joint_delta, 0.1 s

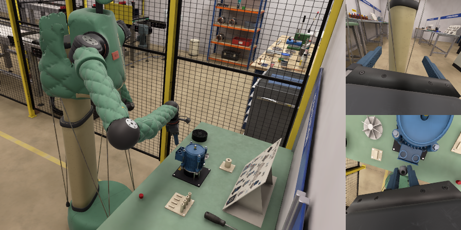R joints 64 53 -98 130 -134 75 -106, 545 -166 180, 22 4 -97, 17 -99 0, 22. L joints -53 50 -14 99 122 -89 29, -27 354 -4, -38 -92 4, -92 37 -11, 110. Torso joints 910. Base. Camera 656 -1449 1036, -10 88 -47, 99 15 7

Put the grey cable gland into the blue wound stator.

R542511484489556445288479
